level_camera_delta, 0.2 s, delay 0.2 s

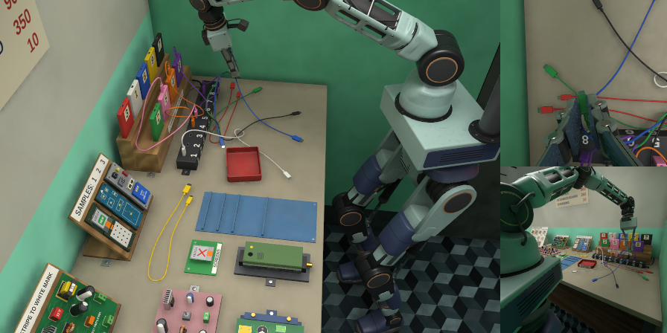R -50 889 1325, 27 95 14, 9 12 -99, 11. Base. Camera 1044, 0 71 71, 100 0 0

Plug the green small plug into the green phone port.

R450441437504513547489 B500500500
